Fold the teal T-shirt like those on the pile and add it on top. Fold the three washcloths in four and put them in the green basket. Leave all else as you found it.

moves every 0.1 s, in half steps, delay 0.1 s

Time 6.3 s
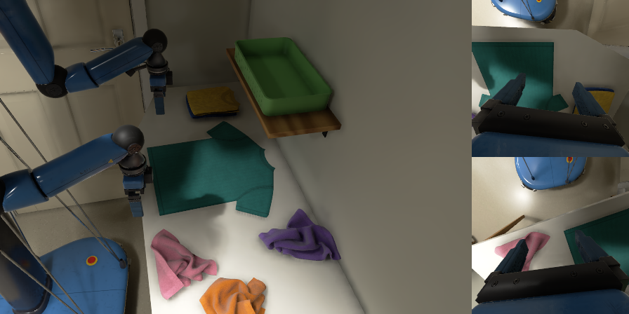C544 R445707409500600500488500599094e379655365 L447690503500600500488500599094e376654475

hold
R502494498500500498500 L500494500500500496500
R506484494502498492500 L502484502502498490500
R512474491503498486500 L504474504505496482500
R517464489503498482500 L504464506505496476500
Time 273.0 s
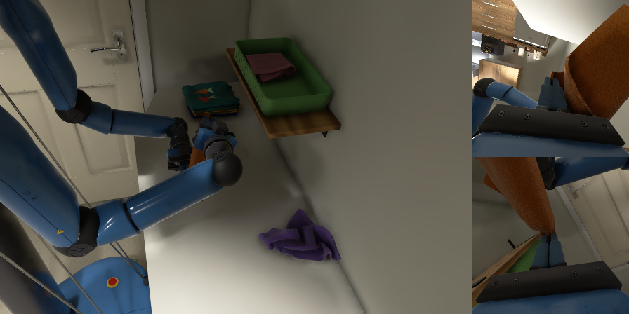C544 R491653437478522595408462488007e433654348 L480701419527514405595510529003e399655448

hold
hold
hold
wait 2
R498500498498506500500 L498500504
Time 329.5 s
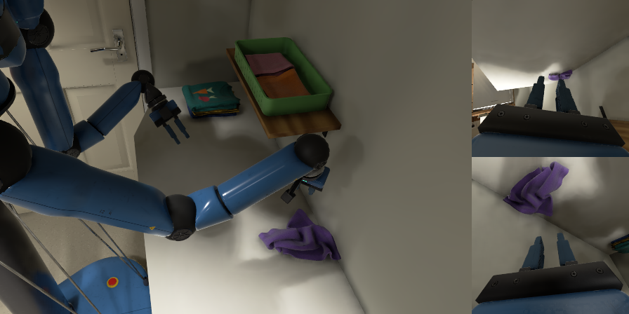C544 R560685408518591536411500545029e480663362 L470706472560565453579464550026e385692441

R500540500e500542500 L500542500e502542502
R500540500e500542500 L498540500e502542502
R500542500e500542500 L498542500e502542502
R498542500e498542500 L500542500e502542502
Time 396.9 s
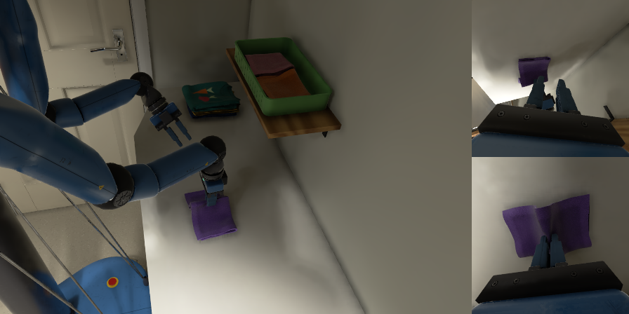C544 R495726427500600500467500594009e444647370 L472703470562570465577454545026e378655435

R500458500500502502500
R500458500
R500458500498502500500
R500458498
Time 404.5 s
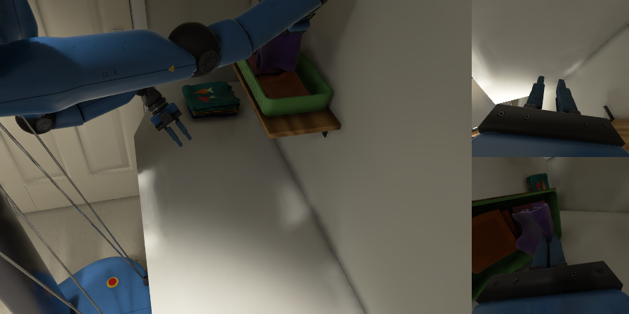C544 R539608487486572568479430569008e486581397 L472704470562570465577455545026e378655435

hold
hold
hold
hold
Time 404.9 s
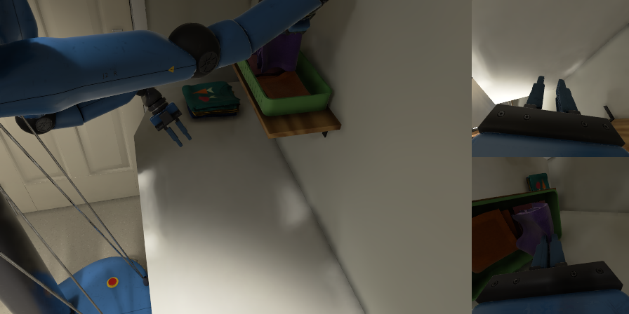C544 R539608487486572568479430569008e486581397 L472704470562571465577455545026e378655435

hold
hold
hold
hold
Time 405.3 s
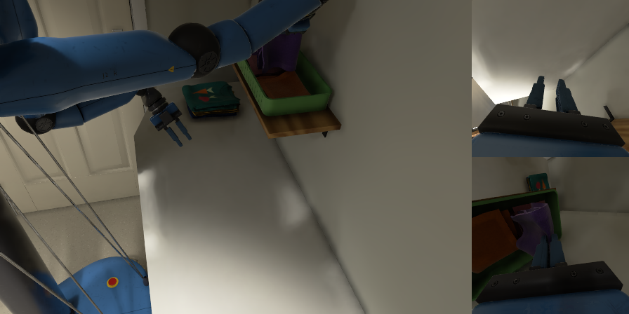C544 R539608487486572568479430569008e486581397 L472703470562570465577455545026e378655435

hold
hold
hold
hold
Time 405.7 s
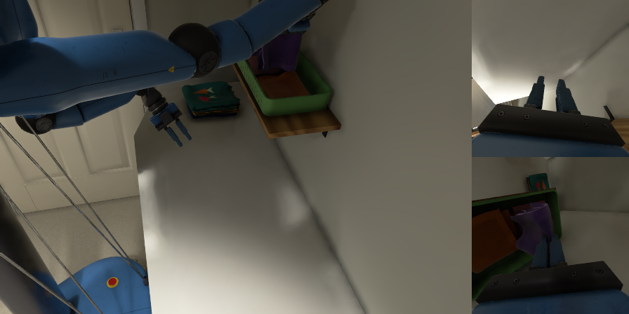C544 R539608487486572568479430569008e486581397 L472704470562570465577455545026e378655435

hold
hold
hold
hold
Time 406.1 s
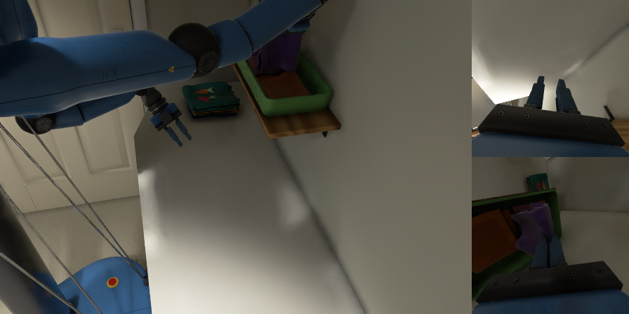C544 R539608487486572568479430569008e486581397 L472703470562571465577455545026e378655435

hold
hold
R498502504
R497506512502500500500
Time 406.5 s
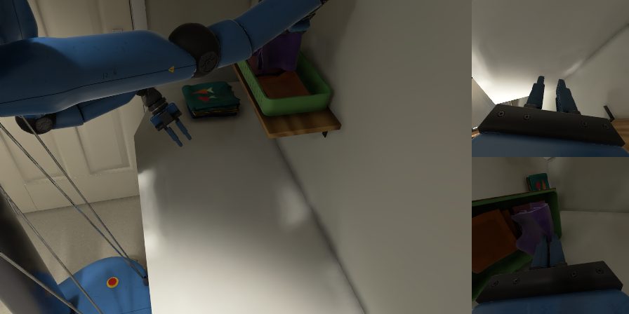C544 R539608487486572568479430569008e486581397 L472703470562571465577455545026e378655435

R495508520506500500500
R495512522506500502500
R497518512
R500520502
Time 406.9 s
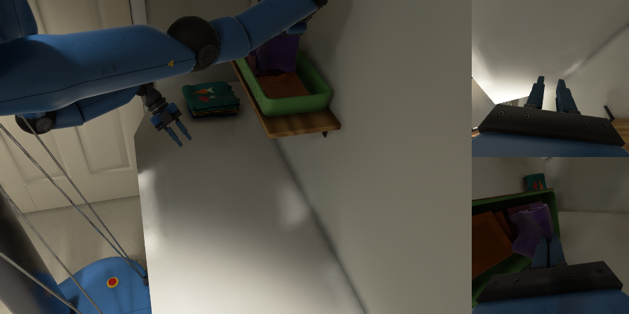C544 R538611491485570570479428567008e486578398 L472703470562570465577455545026e378655435

R505522488
R507518478498500498500
R509516474494500498500
R507514472492500500500
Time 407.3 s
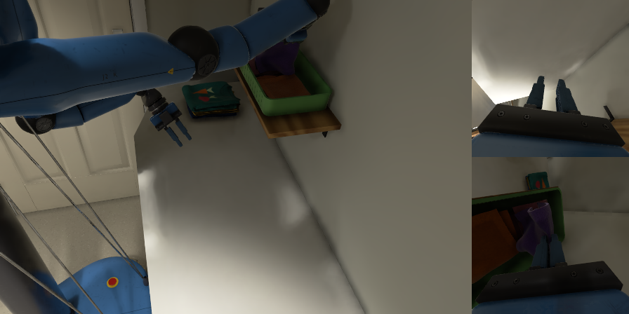C544 R539615487486571569479430568008e486583397 L472703470562571465577455545026e378655435

R507512472492500498500
R507512472492500498500
R507512472492500498500
R507512472492500498500
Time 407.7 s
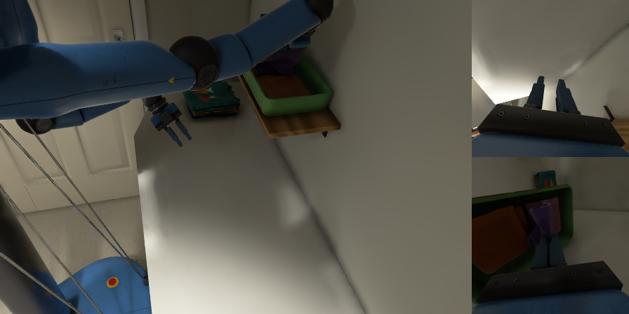C544 R541618481487575565477434572008e486587395 L472703470562570465577455545026e378655435

R507514472490500500500
R507514472490500500500
R507514472490500498500
R507516474490500498500
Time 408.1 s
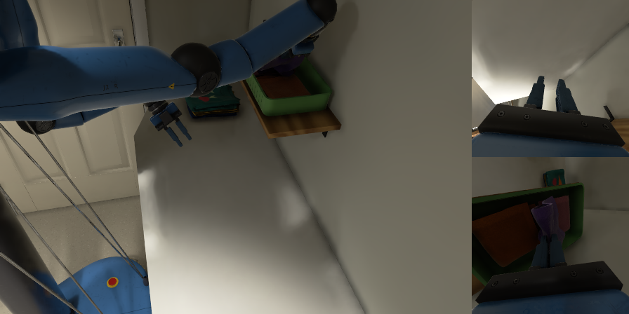C544 R543622475488580559477440576008e487589393 L472703470562571465577455545026e378655435

R507516474490500498500
R505516474488500499500
R505518474488500499500
R507518474490500498500
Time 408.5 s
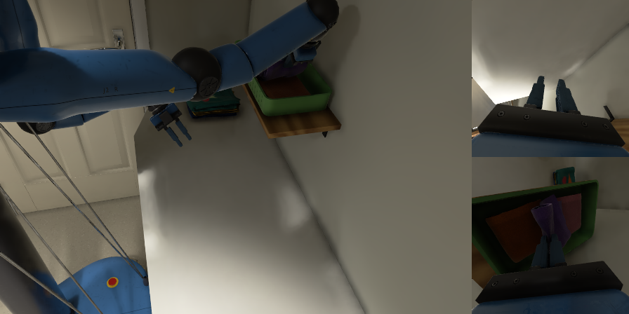C544 R544625470489584553476446581008e487590392 L472703470562570465577455545026e378655435

R507520476490500498500
R505522478490500498500
R505522478490500498500
R505522478490500498500
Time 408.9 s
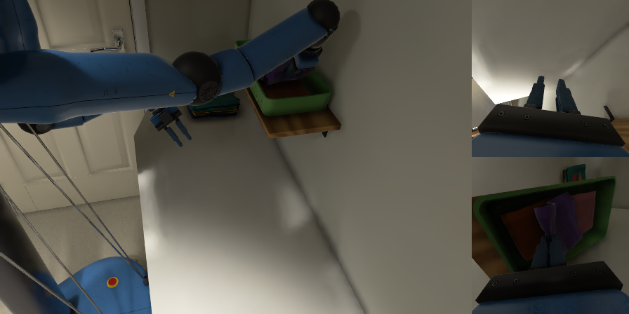C544 R546630464490588547475452584007e487592391 L472704470562571465577455545026e378655435

R507520478490500498500
R509520476490500498500
R511518476488500495500
R509514478486500495500
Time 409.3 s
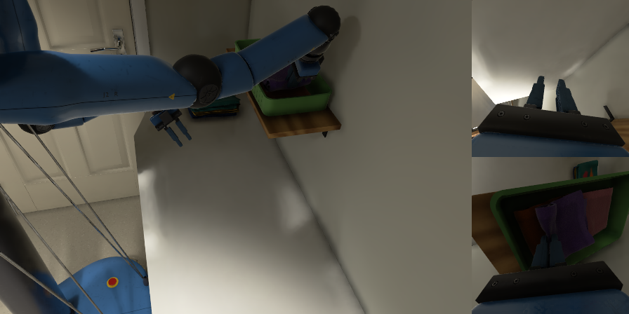C544 R548635459492591540474459588007e488592390 L472703470562570465577455545026e378655435

R507508482488502495500
R505506488490502498500
R500504494
hold
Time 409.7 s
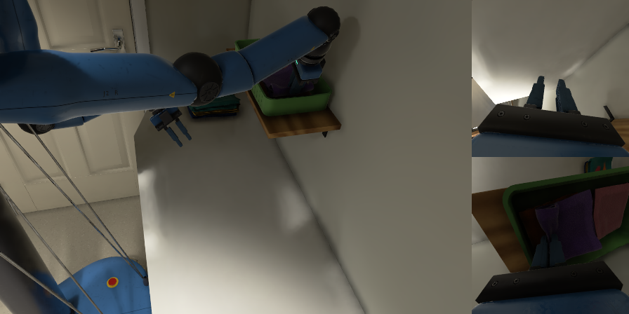C544 R549637457494594534475466590007e488591391 L472703470562570465577455545026e378655435

hold
hold
R500498500500500500508
hold
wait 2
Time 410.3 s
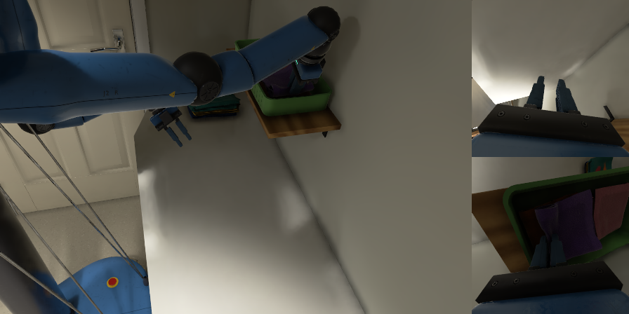C544 R549636457494594534475466590015e488591391 L472703470562571465577455545026e378655435

hold
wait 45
R500498500500500500509
R498494502
R498490504500498500500
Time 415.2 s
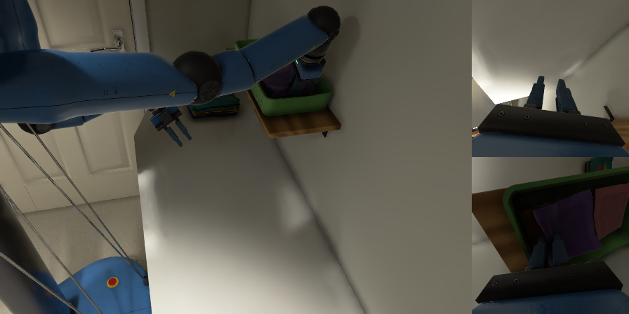C544 R549636457494594534475466590015e488591391 L472703470562571465577455545026e378655435

R498488506
R498490506
R498494504
R498496500
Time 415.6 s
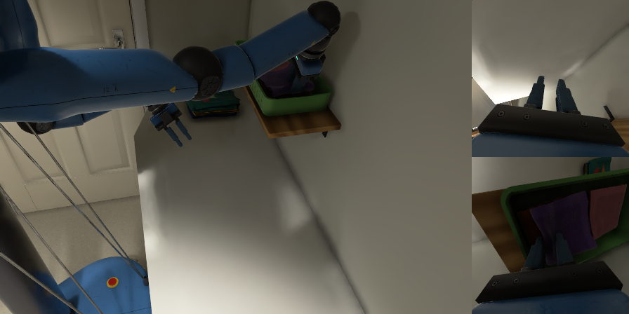C544 R549634458494594534474466590024e488589392 L472703470562570465577455545026e378655435

R498488498500500498500
R498478496500500496500
R498468494502502494500
R496460492502502494500
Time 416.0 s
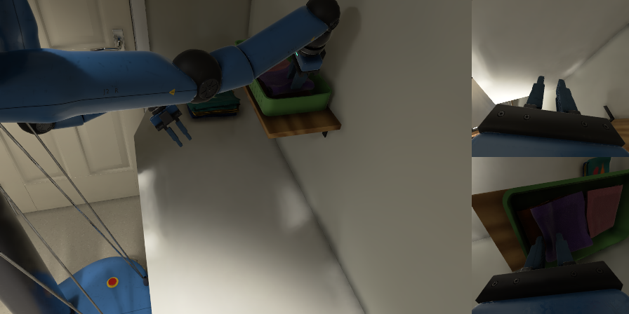C544 R548630457497594534473466590024e487592391 L472704470562571465577455545026e378655435

R494454490502502492500
R490454490504502490500
R488456491507502488500
R486458489507502486500
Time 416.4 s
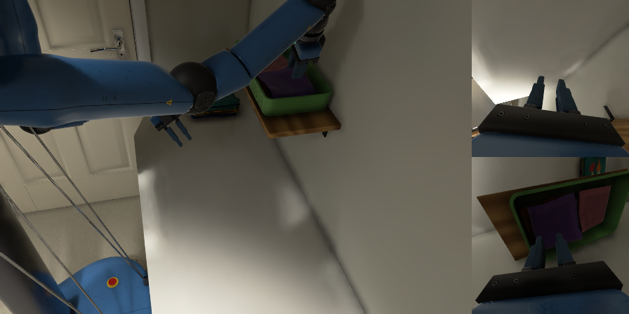C544 R547619455504593538472465589024e485598390 L472704470562570465577455545026e378655435

R484456489507502486500
R484458489507502486500
R486466491505502488500
R490478496504500492500
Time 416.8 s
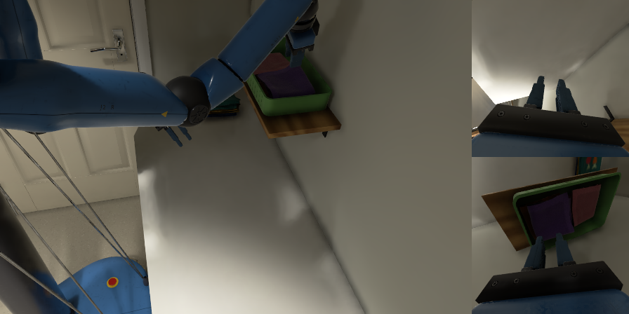C544 R543611453515590542470464588024e483604389 L472703470562570465577455545026e378655435

R496488498
R500496500500500500500
hold
R500500500
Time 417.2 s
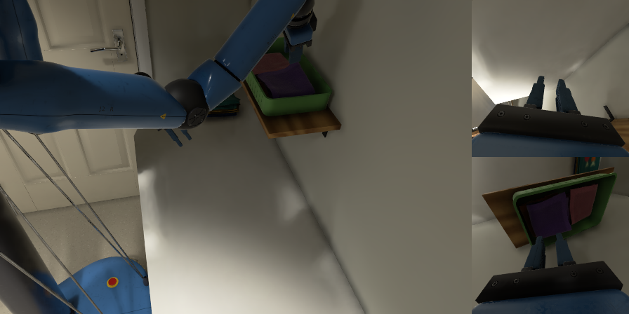C544 R543609453516589543469463588024e482605389 L472703470562571465577455545026e378655435

R498500498500500500503
R488500493502500498500
R479502487502502496510
R467504480504502492500
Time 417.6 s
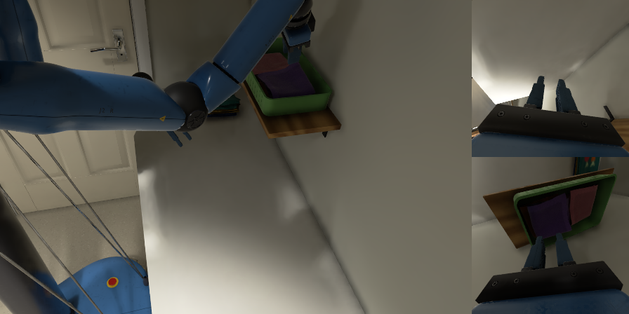C544 R540609451518588544469463588034e481608388 L472704470562571465577455545026e378655435

R455504474506502490509
R451504472506502490500
R451504472506502492507
R453504472506502492500
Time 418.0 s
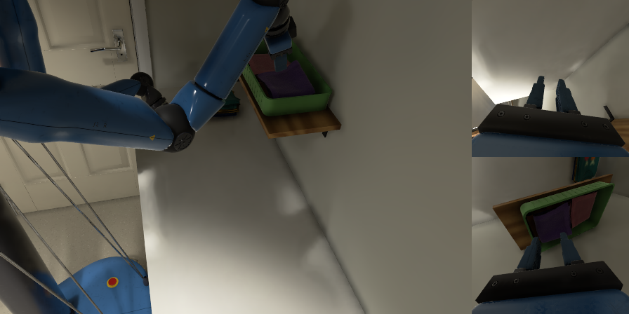C544 R530610445525584548468461586047e474620385 L472703470562570465577455545026e378655435

R457506474506502490503
R465506478504500492500
R475504485504500496500
R486502493502500498500
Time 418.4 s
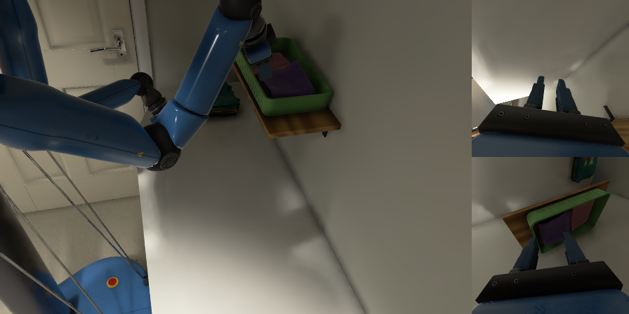C544 R523611440530581551466459585050e468628381 L472703470562570465577455545026e378655435

hold
hold
hold
hold
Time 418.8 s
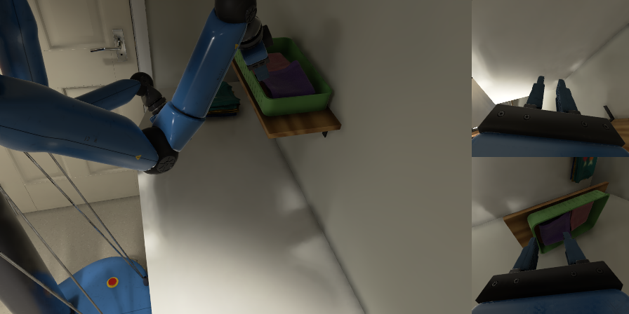C544 R522612440530580551466459585050e467629381 L472704470562571465577455545026e378655435

hold
R488508489500502496503
R477516477500502494510
R464524466500502490500
